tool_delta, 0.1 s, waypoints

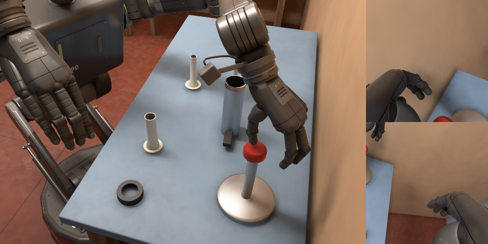R -187 360 401, 0 100 0, 71 0 -71, 96, tips 15 -12 123, 21 106 124, 4 106 125, -13 107 122, -28 104 102. L 156 473 429, -1 100 1, -71 -1 71, 58, tips 15 -10 124, 24 -83 126, 6 -83 125, -10 -40 64, -22 -39 58. Base. Camera 663, -1 68 73, 100 1 0

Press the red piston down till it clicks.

R500500500500500500500 L503492508501499500501t500500500i500500500m500500501r500500501l500500502 B500500500
